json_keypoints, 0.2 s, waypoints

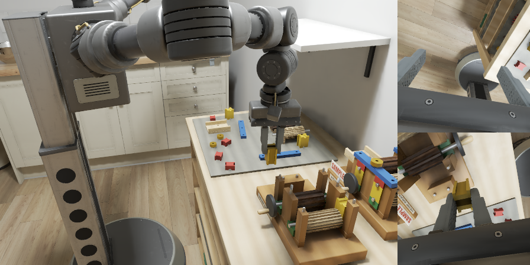R 436 -490 191, 0 1 -100, -95 32 0, 23. L 552 310 220, 0 0 -100, 0 -100 0, 110. Base. Camera 85 -1048 575, 25 85 -46, 95 -31 -5
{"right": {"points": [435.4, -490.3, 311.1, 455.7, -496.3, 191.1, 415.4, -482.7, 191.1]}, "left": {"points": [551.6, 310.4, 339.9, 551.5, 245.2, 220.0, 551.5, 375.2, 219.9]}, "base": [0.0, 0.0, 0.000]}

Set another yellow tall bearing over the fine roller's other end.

{"right": {"points": [428.8, -600.3, 319.7, 438.7, -602.2, 199.7, 419.0, -598.8, 199.7]}, "left": {"points": [551.5, 310.9, 339.5, 551.4, 245.9, 219.5, 551.5, 375.9, 219.5]}}
